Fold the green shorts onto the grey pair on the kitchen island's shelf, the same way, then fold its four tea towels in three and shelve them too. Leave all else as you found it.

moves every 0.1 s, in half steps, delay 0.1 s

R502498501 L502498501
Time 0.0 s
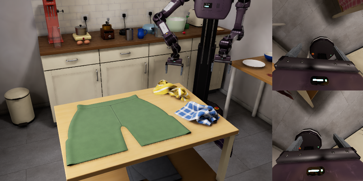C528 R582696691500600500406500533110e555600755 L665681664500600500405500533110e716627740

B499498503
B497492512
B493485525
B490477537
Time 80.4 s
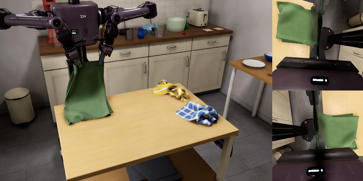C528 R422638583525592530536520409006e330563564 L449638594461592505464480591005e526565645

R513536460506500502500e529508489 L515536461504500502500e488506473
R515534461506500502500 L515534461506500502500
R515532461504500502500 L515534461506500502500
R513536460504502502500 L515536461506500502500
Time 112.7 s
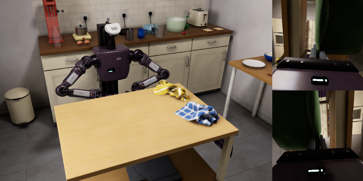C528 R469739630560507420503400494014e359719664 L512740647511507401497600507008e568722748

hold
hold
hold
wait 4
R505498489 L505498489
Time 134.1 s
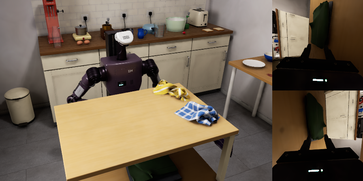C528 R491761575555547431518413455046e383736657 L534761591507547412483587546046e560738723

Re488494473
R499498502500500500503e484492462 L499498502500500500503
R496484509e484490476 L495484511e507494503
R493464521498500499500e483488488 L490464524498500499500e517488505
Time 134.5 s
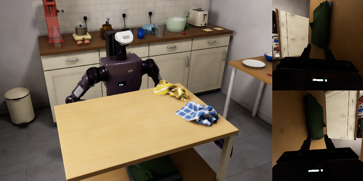C528 R490760575555547431518413455046e380735651 L534760592507547412483587546046e561737723

R494466519e487488490 L492466523e532486497
R496486509 L496484509e550486476
Le558486462
Le557484459
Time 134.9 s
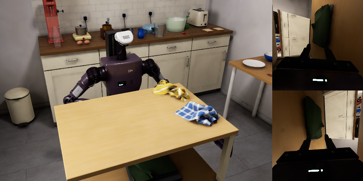C528 R489756578555546431518412456049e378733650 L532756594507547412483588545049e571734719

R500498500 Le553482460
Le548482460
Le544482460
Le539480460
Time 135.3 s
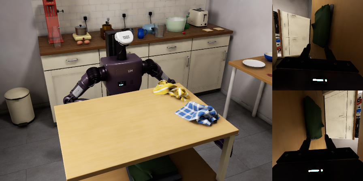C528 R489756577555546431518412456049e378733650 L533756594507547412483588545049e582730710

Le535480461
Le533480460
Le530480461
Le526480461
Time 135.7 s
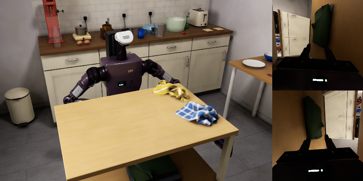C528 R489756577555546431518412456049e378733650 L533756594507547412483588545049e589725701

Le523480462
Re495498481 Le516486472
R501498503e488492453
Re484486436
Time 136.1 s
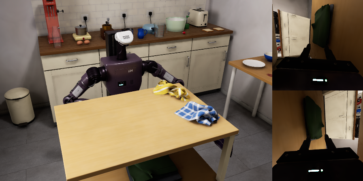C528 R490756578555546431518412456049e377732645 L533756594507547412483588545049e593722695

Re488482433
Re490482437
Re493480440
Re496480444
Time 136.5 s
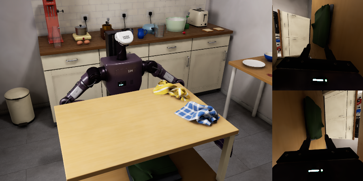C528 R490755578555546431518412456049e374728631 L533756594507547412483588545049e593722695

Re500482445
Re501482448
Re504480451
R499500502e505480454
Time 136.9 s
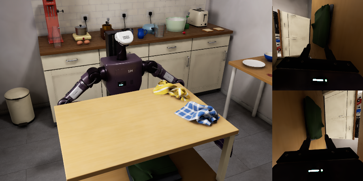C528 R490755578555546431518412456049e375724620 L533756594507547412483588545049e593722695

R497498503e505484463 L498496504
R497486507e502492479 L496486509
R497478512e503494488 L496480514
L498488510
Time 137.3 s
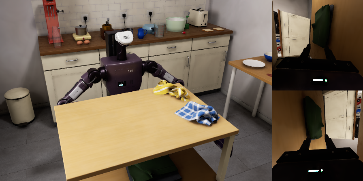C528 R489753579555546431518412456049e375721614 L532753596507547412483588545049e592722696

R499496502 L498496504
hold
hold
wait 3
L498500499
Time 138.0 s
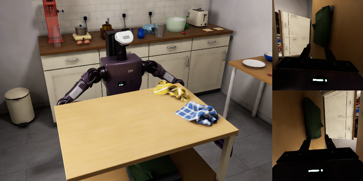C528 R489753579555546431518412456049e375721614 L532753596507547412483588545049e592722696

hold
hold
L499498502
B494501500
B482505500
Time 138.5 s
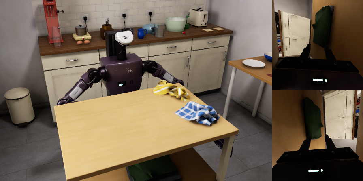C528 R489753579555546431518412455049e375721615 L532753596507547412483588545049e592723697

B466509500
B455511499
B450512499
B452512499
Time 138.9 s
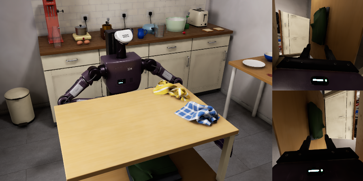C528 R486753598555546431517412456049e373721633 L529753615507547412483588545049e589723715

B461510500
B475506500
B490503500
R499502497500500500500 B496508500
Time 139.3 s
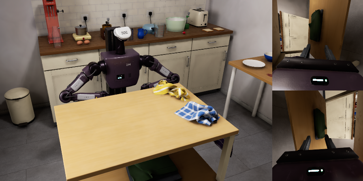C528 R484752611555546430518412456049e371721646 L527753628507546412483588545049e588723727

B492521500
B485534500
B479544500
B476550500
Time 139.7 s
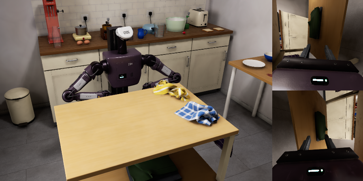C528 R493753618555546430517412456049e382722656 L536753635507547412483588545049e598723738

B476550500
B478546500
B482538500
B487526500
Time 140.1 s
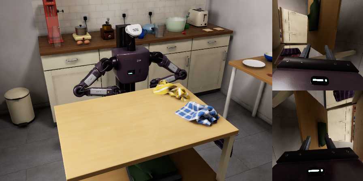C528 R509753636555546430518412456049e397721673 L552753653507547412483588545049e614723754

B494512500
hold
hold
hold
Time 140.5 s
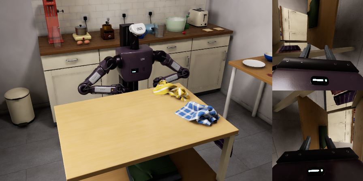C528 R512753640555546430518412456049e399721675 L555753657507547412483588545049e616723756

hold
hold
hold
hold
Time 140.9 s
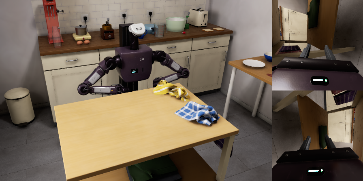C528 R512753640555546430518412456049e399721675 L555753657507547412483588545049e616723756

R499496502 L499496502
R499492502e500492500 L499492502e500492500
R500486500e500484500 L500486500e500484500
R500480500e500478500 L500478500e500478500
R499472502e501474498 L499472502e500474500
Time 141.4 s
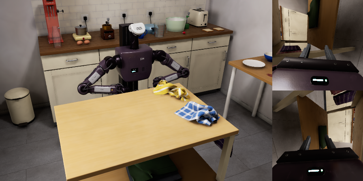C528 R512750640555546430518412456049e399718675 L555750657507547412483588545049e616720757

R499466502e501468498 L499466502e501466498
R499460502e500462500 L499462502e501462498
R499456502e500460500 L499456502e500460500
R499498502e500496500 L499498502e500496500
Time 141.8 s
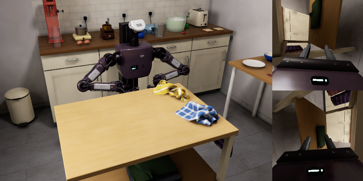C528 R512743640555546430518412456049e399710675 L555743657507547412483588545049e616712756

Re500518500 Le501518498
hold
hold
hold
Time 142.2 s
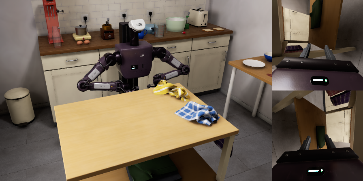C528 R512744640555546430518412456049e399713675 L555744657507547412483588545049e616714756

hold
R500502500
Re500494500 L499502502e500494500
Re502488501 Le499486502
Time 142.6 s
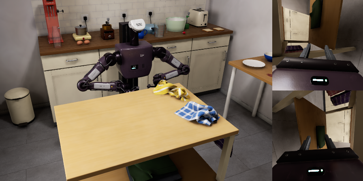C528 R512744640555546430518412456049e399712675 L555744657507547412483588545049e616714756

Re502482501 Le499480502
Re501478503 Le497476501
Re503474503 Le497472501
R499500502e503470503 Le496468500
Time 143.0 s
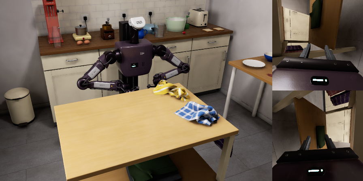C528 R512744640555546430518412456049e399707676 L555744657507547412483588545049e616709757

Re505468504 Le496466500
Re505468504 Le496466500
Re506468502 Le494468499
Re506468502 Le494468499
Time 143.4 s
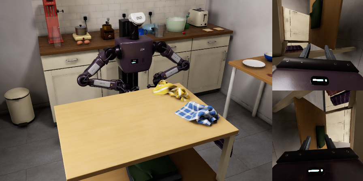C528 R512744640555546430517412456049e400700677 L555744657507547412483588545049e614701757

Re507470503 Le494468499
Re507470503 Le494470499
Re507474503 L500498500e493472497
Re506478502 Le494478498
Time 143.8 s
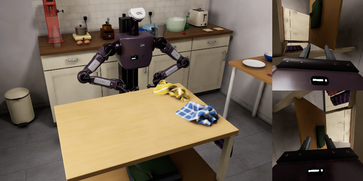C528 R512744640555546430518412456049e402694678 L555744657507547412483588545049e613695757

R499498502e506482502 Le496482498
Re504486502 L499498502e496486498
R499496502 Le498490499
hold
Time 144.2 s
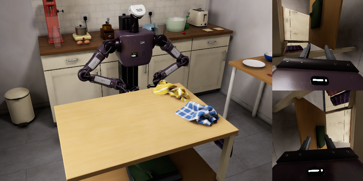C528 R512744640555546430518412456049e402691678 L555744657507547412483588545049e612692756

hold
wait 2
L499496502
R500492500 L499492502
R500484500e500486500 L499484502e500486500
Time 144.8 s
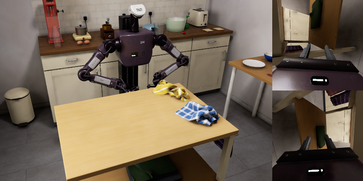C528 R512744640555546430518412456049e402691678 L555744657507547412483588545049e612691756

R499478502e502476501 L500476500e500476500
R499472502e503472499 L500472500e500470500
R499466502e501466498 L499468502e501466498
R499458502e500462500 L499458502e501460498
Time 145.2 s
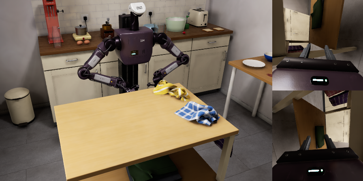C528 R512738640555546430518412456049e402684678 L555739657507547412483588545049e612685756

R499454502e500458500 L499452502e502458501
R499448502e498456499 L499448502e502456501
R502450501e498458499 L502450501e502456501
R500458500e500460500 L502458501e500460500
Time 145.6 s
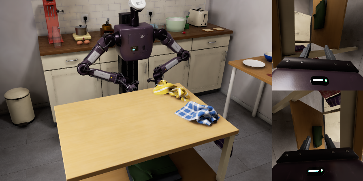C528 R512728640555546430518412456049e402675678 L555728657507547412483588545049e612675757

R499460502e501460498 L499462502e500462500
R499458502e501460498 L499460502e500460500
R499458502e500460500 L499458502e501460498
R499460502e500462500 L499460502e501460498
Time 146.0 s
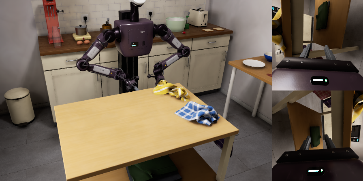C528 R512719640555546430518412456049e402666678 L555719657507547412483588545049e612667757

R500462500e502462501 L499462502e498462499
R500460500e502460501 L500460500e500460500
R499456502e501458498 L500456500e500458500
R499458502e501460498 L499458502e500460500
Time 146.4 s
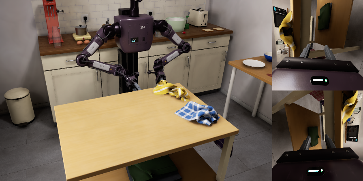C528 R512709640555546430518412456049e402657678 L555709657507547412483588545049e612658757

R499460502e500462500 L499460502e500462500
R499462502e500462500 L499462502e501462498
R499460502e500462500 L499460502e501460498
R499460502e503462499 L499460502e500462500
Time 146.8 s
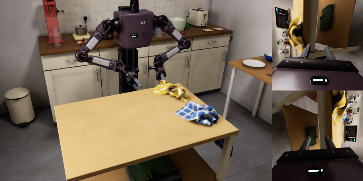C528 R512701640555546430518412456049e402648678 L555702657507547412483588545049e612649756

R501460503e503462499 L499460502e500462500
R502462501e502462501 L499462502e500462500
R500458500e500460500 L499458502e500460500
R499458502e500460500 L499458502e501460498
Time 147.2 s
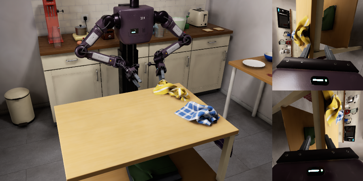C528 R512693640555546430518412456049e402640678 L555693657507547412483588545049e612640757

R499460502e501460498 L499462502e501460498
R499460502e501460498 L500460500e500460500
R499458502e500460500 L499456502e500460500
R499460502e500460500 L499460502e500460500
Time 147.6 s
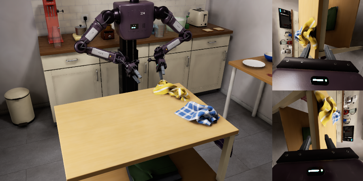C528 R512684640555546430518412456049e402631678 L555684656507547412483588545049e612631757

R499458502e500460500 L499458502e500460500
R499458502e500460500 L499458502e501460498
R499460502e501460498 L499460502e501460498
R499460502e501460498 L499460502e500460500
